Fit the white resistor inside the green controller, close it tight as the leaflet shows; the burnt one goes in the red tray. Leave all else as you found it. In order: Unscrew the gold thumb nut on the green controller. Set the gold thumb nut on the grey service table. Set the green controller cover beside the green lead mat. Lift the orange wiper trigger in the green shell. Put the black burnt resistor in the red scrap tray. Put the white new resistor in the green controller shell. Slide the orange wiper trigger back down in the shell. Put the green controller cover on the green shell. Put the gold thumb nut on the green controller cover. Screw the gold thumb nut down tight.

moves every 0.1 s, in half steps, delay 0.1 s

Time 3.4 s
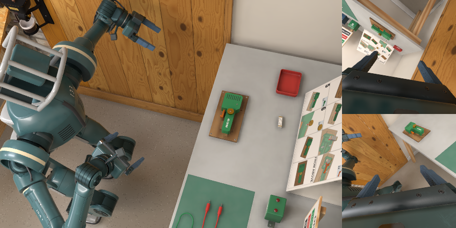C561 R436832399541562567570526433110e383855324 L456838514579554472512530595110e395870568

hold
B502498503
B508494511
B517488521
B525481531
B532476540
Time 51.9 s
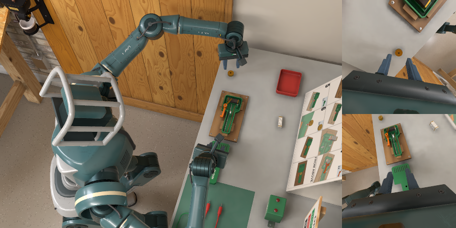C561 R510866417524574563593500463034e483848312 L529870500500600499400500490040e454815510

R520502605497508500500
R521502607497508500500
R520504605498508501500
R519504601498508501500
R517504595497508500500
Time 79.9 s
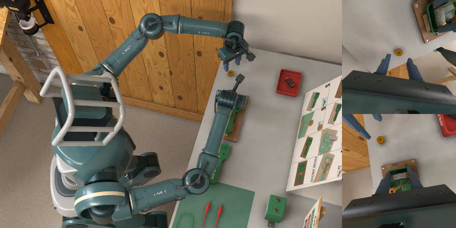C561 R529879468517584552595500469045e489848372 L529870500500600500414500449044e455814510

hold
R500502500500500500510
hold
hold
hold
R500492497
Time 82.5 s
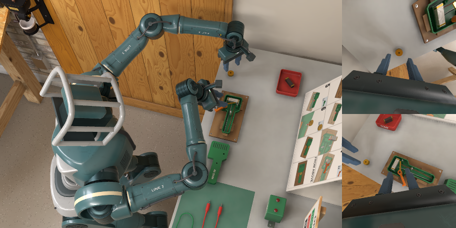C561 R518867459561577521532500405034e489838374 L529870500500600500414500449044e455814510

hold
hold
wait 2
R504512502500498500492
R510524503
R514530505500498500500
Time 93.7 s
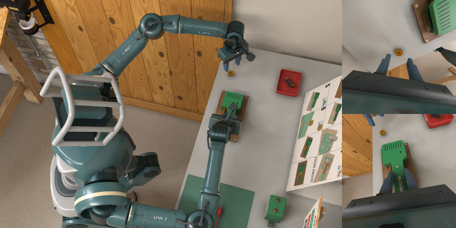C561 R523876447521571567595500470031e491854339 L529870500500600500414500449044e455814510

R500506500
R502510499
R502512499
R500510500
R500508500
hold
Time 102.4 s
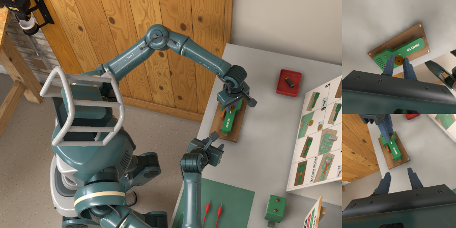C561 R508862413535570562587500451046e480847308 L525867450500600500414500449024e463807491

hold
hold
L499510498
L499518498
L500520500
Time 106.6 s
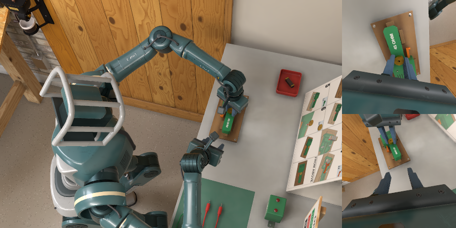C561 R508862413535570562587500451046e480847308 L525873450500600500445500584024e465816495

L501502502497604500500
L501502502497606500500
L501502502497606500500
L501502502497606500500e501508504
L501504502497606500500
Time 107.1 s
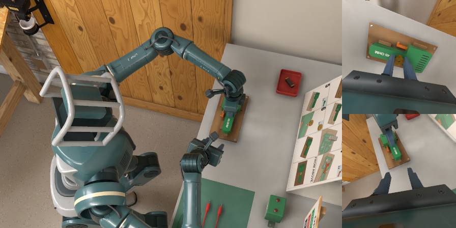C561 R508861413535570562587500451046e480847308 L525873450500600500540500591024e465819496

L501504502497606500500
L501504502497606502500
L501502502497606502500
L501504502496606501500
L501504502496606501500
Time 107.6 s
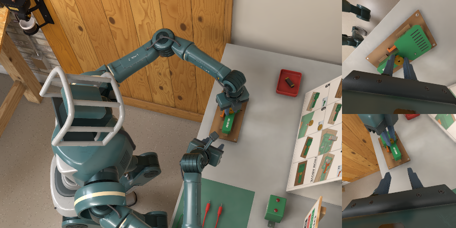C561 R508862413535570562587500451046e480847308 L525873450500600500599500515024e466823497

L501504502498606501500e502504499
L501504502498606501500
L501504502498604501500
L501504502497606502500
L501504502497606502500
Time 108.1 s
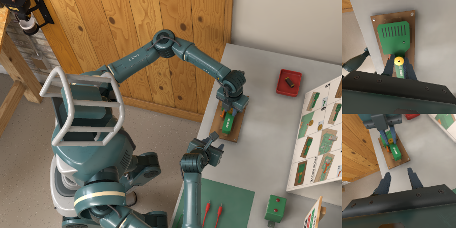C561 R508861413535570562587500451046e480847308 L525873450500600500566500425024e467825497

L501504502498606501500
L501504502497606500500
L501504502497606500500
L501504502497598500500
L501504502498562501500e498500501
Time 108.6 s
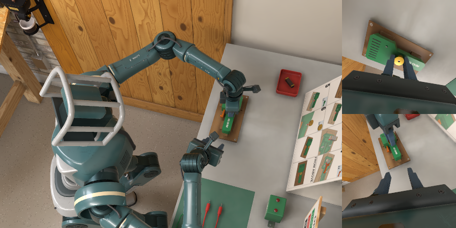C561 R508861413535570562587500451046e480847308 L525873450500600500475500403024e467827497

hold
hold
hold
L501504502500500500514
L501504502500492500500
L500502500500456500500
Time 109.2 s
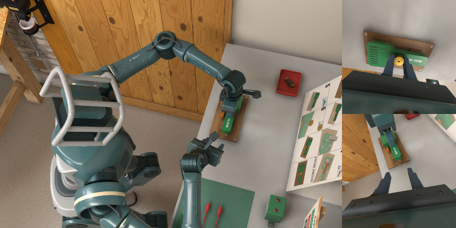C561 R508862413535570562587500451046e480847308 L525874450500600500466500406031e467827497

L499498498500416500500
L500498500503396500500
L500500500503394500500
L500500500503396500500
L500498500502394499500e497486500
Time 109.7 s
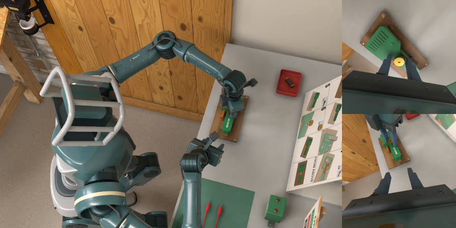C561 R508862413535570562587500451046e480847308 L525874450500600500546500411038e467826497

L502498499502394499500
L500500500503394500500
L500500500503394500500
L500500500502394499500
L499500498502394499500
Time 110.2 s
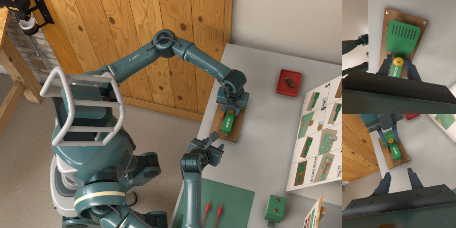C561 R508862413535570562587500451046e480847308 L525873450500600500600500490038e466823497

L500500500503396500500
L500498500503396500500e496486498
L500498500503394500500
L500500500503394500500
L502500499502394499500
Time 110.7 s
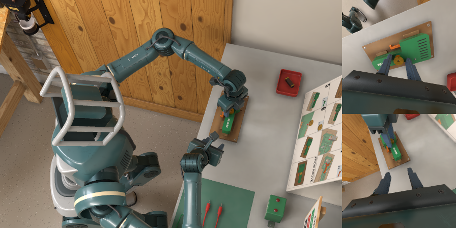C561 R508861413535570562587500451046e480847308 L525873450500600500562500579038e466820496

L500500500502396499500
L500498500503394500500e496484495
L500500500503394500500
L499500498503396500500
L500500500503396500500
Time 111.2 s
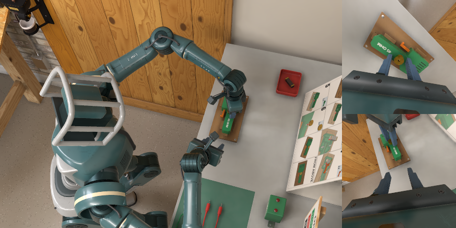C561 R508862413535570562587500451046e480847308 L525873450500600500467500595038e465817495

L500498500503394500500
L500498500503394500500e495482494
L500500500503394500500
L500500500503394500500
L500498500503394500500
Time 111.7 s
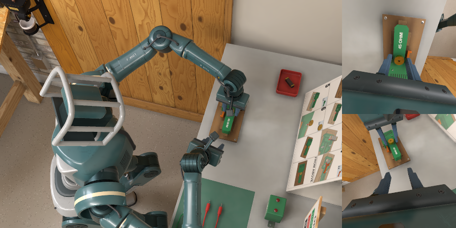C561 R508862413535570562587500451046e480847308 L525873450500600500403500524038e464813493

L500500500503394500500
L500500500502402499500
L500500500502440499500
L500500500500478500500
hold
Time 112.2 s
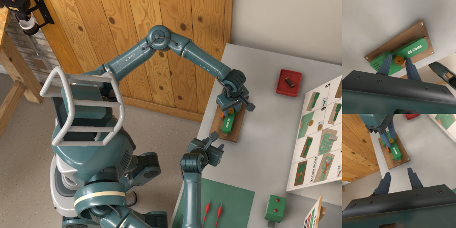C561 R508862413535570562587500451046e480847308 L525873450500600500414500449038e463810492

L500500500500500500462
hold
hold
hold
L501500502500508500500
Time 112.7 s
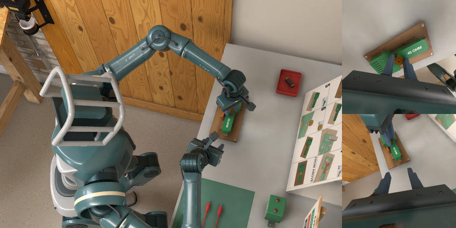C561 R508862413535570562587500451046e480847308 L525873450500600500414500449024e463810492

L501500502500546500500
L501500502497584500500e502506503
L501500502497600500500
L501500502497606500500
L501500502497606500500
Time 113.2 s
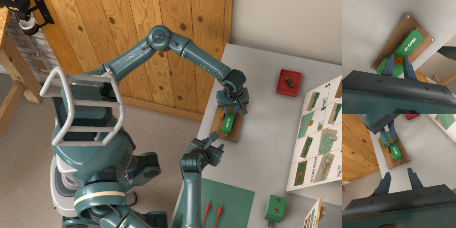C561 R508861413535570562587500451046e480847308 L525873450500600500400500508024e464812494

L501500502497606500500
L501502502499606498500
L501502502499606498500
L501502502497606500500
L501502502497606500500
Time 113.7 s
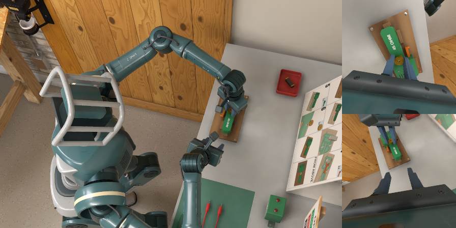C561 R508862413535570562587500451046e480847308 L525873450500600500454500589024e465817495

L503502500497606500500
L502502499497604500500
L502502499497604500500e501506502
L500502500496606501500
L500502500497606502500
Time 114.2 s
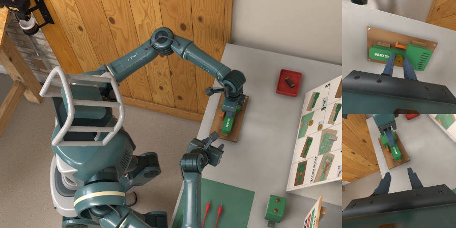C561 R508862413535570562587500451046e480847308 L525873450500600500549499587024e465820496

L500502500497606502500
L500502500497606500500
L500502500496606501500
L500502500497606502500
L500502500498606501500
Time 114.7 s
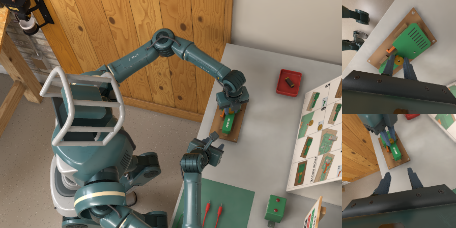C561 R508862413535570562587500451046e480847308 L525873450500600500600500505024e466823497

L500502500498606501500e500504500
L500502500498606501500
L500502500498606501500
L500502500497606502500
L500502500497604502500
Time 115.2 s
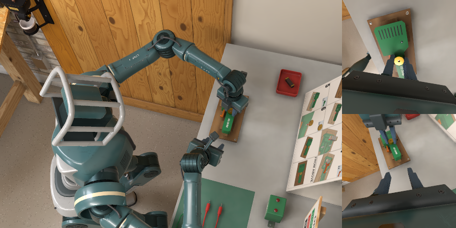C561 R508862413535570562587500451046e480847308 L525873450500600500558500418024e467825497

L501502502497606500500
L501502502497606500500
L501502502497598500500e502498499
L500502500498562501500
L501502502500522500500
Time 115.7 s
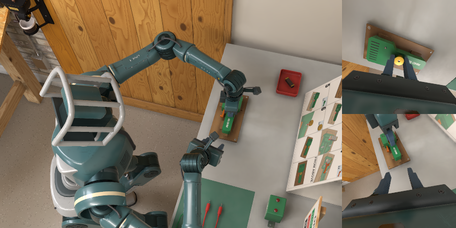C561 R508862413535570562587500451046e480847308 L525873450500600500469500405024e467826497

hold
hold
L501502502500500500514
L501502502500492500500
L500500500500456500500
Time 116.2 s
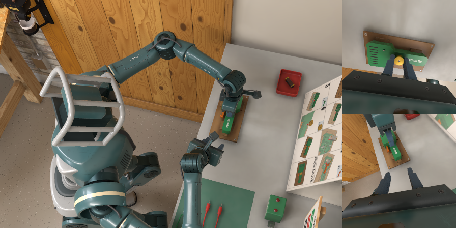C561 R508862413535570562587500451046e480847308 L525873450500600501466501406032e467826497

L499498498500416500500
L500498500502398499500
L500500500503396500500
L500500500503394500500
L500500500503394500500
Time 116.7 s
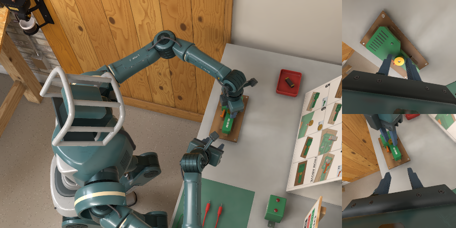C561 R508862413535570562587500451046e480847308 L525873450500600500545500411038e467825497

L500500500502394499500
L500500500502394499500
L500498500503394500500
L500498500503394500500e498484497
L500500500503394500500
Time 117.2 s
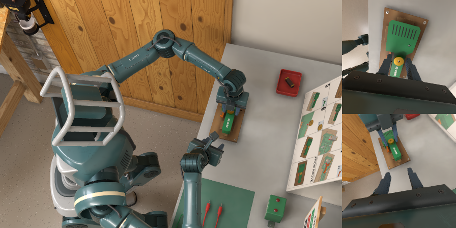C561 R508862413535570562587500451046e480847308 L525873450500600500599500490038e466823497

L499500498502394499500
L502500499502394499500
L500498500503394500500
L500500500503394500500
L500500500503396500500
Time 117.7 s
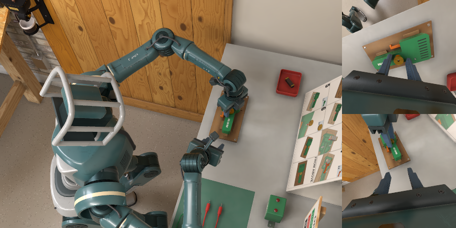C561 R508862413535570562587500451046e480847308 L525873450500600500562500578038e466820496

L500500500503394500500e496484495
L500500500503394500500
L500500500503394500500
L500500500503394500500
L500498500503396500500
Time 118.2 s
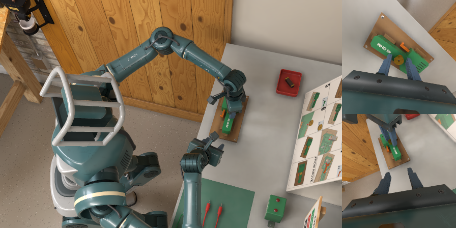C561 R508862413535570562587500451046e480847308 L525873450500600500467500594038e465817495

L500498500504396499500
L500500500504394499500
L499500498502394499500e495480494
L500500500502394499500
L500498500503394500500
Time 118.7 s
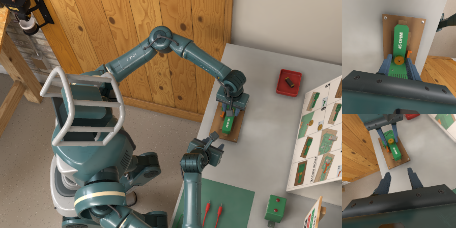C561 R508862413535570562587500451046e480847308 L525873450500600500403500523038e464812494

L500500500501396502500
L502500499502402499500
L500500500502440499500
L500500500500478500500
hold
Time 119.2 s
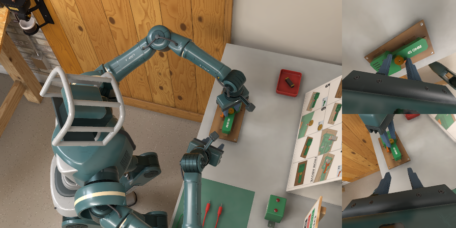C561 R508862413535570562587500451046e480847308 L525873450500600500414500449038e463810492

L500500500500500500462
hold
hold
hold
L501500502500508500500
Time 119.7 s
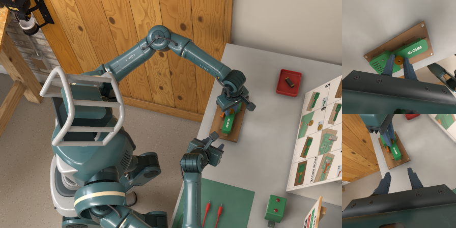C561 R508862413535570562587500451046e480847308 L525873450500600500414500449024e463810492

L501500502500544500500
L501500502498584501500
L501500502497602500500
L501500502497604500500
L501502502497606500500
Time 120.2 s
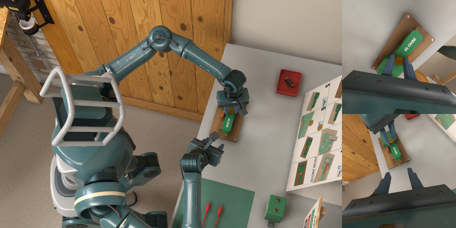C561 R508862413535570562587500451046e480847308 L525873450500600500400500509024e464813494

L501502502497606500500e504512505
L501502502497606500500
L501502502497606500500
L501502502497606500500
L501502502497604500500
